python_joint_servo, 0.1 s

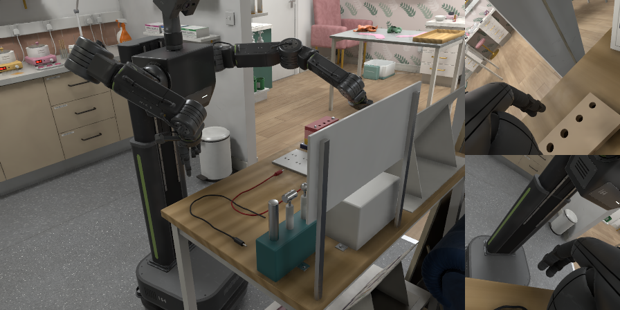R joints -25 124 4 106 149 -81 -129, 352 -351 994, 0 0 -100, -71 71 0, 64, tips 13 1 104, 20 77 105, 6 78 105, -8 34 55, -18 33 50. L joints 95 27 -119 55 72 -78 104, 671 324 915, 0 0 -100, -35 -94 0, 81, tips 13 8 104, 20 -84 106, 5 -88 105, -8 -34 55, -18 -33 50. Torso joints 701. Base. Camera 1017 -1103 1495, -51 75 -43, 84 53 -6
right.servo_j([-0.445, 2.166, 0.074, 1.844, 2.599, -1.409, -2.246])
right.gripper.move(0.064)
right.move_thumb(0.013, 0.001, 0.104)
right.move_index(0.020, 0.077, 0.105)
right.move_middle(0.006, 0.078, 0.105)
right.move_ring(-0.008, 0.034, 0.055)
right.move_little(-0.018, 0.033, 0.050)
left.servo_j([1.666, 0.466, -2.070, 0.955, 1.258, -1.354, 1.809])
left.gripper.move(0.081)
left.move_thumb(0.013, 0.008, 0.104)
left.move_index(0.020, -0.084, 0.106)
left.move_middle(0.005, -0.088, 0.105)
left.move_ring(-0.008, -0.034, 0.055)
left.move_little(-0.018, -0.033, 0.050)
torso.move(0.701)
base.move(0.000, 0.000, 0.000)

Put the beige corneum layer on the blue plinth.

right.servo_j([-0.443, 2.166, 0.072, 1.845, 2.599, -1.409, -2.245])
right.move_little(-0.017, 0.033, 0.049)
left.servo_j([1.600, 0.397, -2.059, 0.803, 1.271, -1.359, 1.824])
left.gripper.move(0.080)
left.move_index(0.020, -0.087, 0.105)
left.move_little(-0.018, -0.033, 0.049)
